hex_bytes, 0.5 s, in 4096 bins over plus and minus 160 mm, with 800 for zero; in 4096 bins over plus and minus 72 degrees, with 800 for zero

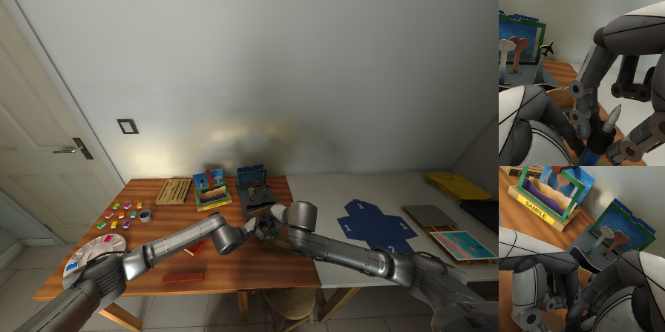R 101 610 404, -1 100 0, -35 0 94, 16, tips 16 34 134, 26 67 135, 6 67 135, -11 46 60. L 96 653 407, 79 62 -5, -6 0 -100, 3, tips 16 -37 133, 17 -65 134, 7 -48 68, -12 -47 60. Base. Camera 726, 0 59 81, 100 0 0

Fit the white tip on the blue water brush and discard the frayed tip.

7F88058037FF7FE489C5C7FC7D6803803832807800830808800800800800800800800800800FFF800800800800800800800800800800800800800800800
